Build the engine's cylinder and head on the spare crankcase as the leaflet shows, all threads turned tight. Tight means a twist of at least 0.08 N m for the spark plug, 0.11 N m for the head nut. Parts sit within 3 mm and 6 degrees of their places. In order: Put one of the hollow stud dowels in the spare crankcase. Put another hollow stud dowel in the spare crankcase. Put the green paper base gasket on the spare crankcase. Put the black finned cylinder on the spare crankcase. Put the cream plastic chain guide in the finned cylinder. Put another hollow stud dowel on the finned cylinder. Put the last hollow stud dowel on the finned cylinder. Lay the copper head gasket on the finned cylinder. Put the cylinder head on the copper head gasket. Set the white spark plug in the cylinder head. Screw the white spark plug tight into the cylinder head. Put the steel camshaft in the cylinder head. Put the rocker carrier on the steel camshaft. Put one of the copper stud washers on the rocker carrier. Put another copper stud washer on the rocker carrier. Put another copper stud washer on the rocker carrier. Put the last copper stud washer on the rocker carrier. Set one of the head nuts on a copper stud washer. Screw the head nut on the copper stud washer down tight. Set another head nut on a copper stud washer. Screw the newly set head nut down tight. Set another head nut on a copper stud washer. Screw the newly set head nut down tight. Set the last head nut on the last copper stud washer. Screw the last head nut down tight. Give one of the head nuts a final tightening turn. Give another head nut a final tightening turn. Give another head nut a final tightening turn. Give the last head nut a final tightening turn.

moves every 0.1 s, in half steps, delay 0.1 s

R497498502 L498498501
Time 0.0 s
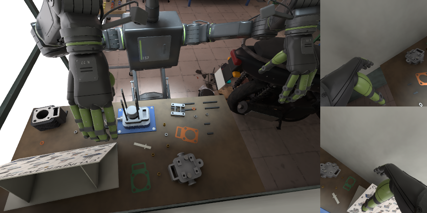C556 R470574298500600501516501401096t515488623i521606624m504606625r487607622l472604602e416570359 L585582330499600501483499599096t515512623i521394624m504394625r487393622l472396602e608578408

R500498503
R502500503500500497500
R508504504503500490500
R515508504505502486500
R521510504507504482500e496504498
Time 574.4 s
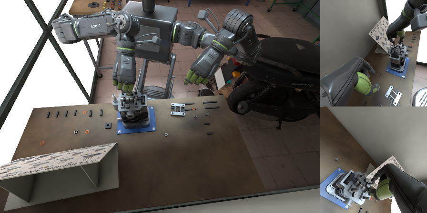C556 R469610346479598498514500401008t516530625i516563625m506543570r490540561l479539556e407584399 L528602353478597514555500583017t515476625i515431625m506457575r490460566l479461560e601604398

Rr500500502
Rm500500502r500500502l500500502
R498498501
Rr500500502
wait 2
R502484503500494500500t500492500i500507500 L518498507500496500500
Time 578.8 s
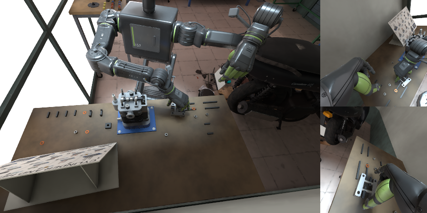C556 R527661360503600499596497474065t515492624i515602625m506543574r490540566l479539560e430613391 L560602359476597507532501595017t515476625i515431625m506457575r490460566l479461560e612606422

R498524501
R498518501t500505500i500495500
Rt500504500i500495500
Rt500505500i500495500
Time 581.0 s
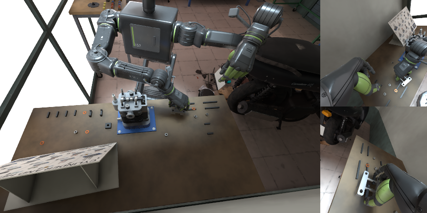C556 R527662360503600498596497473050t515502625i515591626m506545563r490541557l478541552e430614391 L560602359476597507532501595017t515476625i515431625m506457575r490460566l479461560e612606422

hold
hold
R498478501500504500500
R498456501500508500500
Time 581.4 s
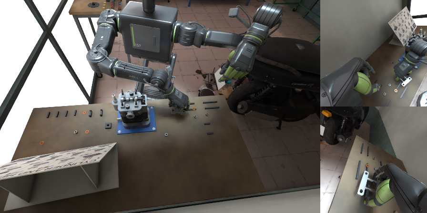C556 R527661360503600498596497473050t515502625i515591626m506545563r490542556l478541552e430614391 L560602359476597507532501595017t515476625i515431625m506457575r490460566l479461560e612606422

R498432501500518500500e498446501
R497420502500530500500
R497410502499536498500
R496406501500538497500
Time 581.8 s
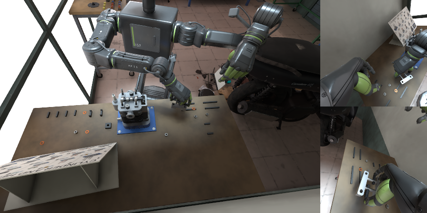C556 R527647360503600498590497457050t515502625i515591626m506545563r490542556l478541551e430604391 L560602359476597507532501595017t515476625i515431625m506457575r490460566l479461560e612606422

R489404498500538497500e502426513
R479408496502538499500e498410521
R464414492502538499500e489412526
R449424488502538499500
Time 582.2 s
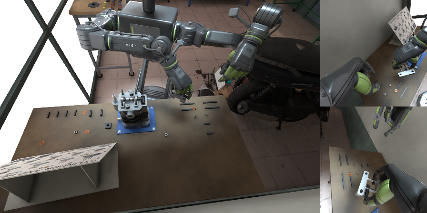C556 R524627359504600498575496434050t515502625i515591626m506545563r490542556l478541551e429587394 L560602359476597507532501595017t515476625i515431625m506457575r490460566l479461560e612606422

R434438485500538497500
R424448482500538497500
R414458479502538499500
R413466477502536499500
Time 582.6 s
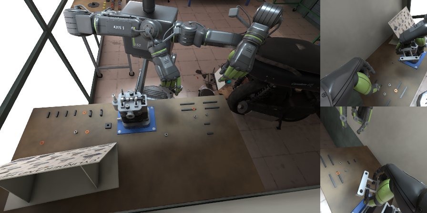C556 R509614356506600497553495415050t515502625i515591626m506545563r490542556l478541551e421576399 L560602359476597507532501595017t515476625i515431625m506457575r490460566l479461560e612606422

R412470479502538499500
R414470479502538499500t499521499r500501499l500500499
R414470479500538500500
R413472480500536500500
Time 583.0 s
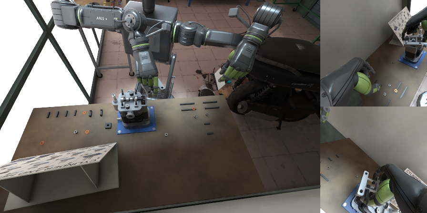C556 R490608351506600497526495404050t514502625i515591626m506545563r490542556l478541551e410572403 L560602359476597507532501595017t515476625i515431625m506457575r490460566l479461560e612606422

R416476481502534499500
R421482481502532499500
R436494485500528500500t502521500
R452508489500520500500
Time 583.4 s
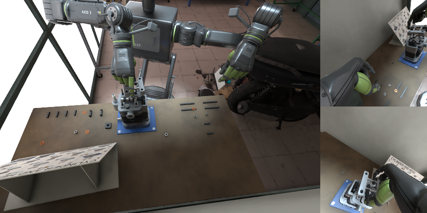C556 R473604346507600496501496400050t513503624i515591626m506545563r490543555l478541551e402570407 L560602359476597507532501595017t515476625i515431625m506457575r490460566l479461560e612606422

R474518495500510500500
R490518500
R498510504
hold
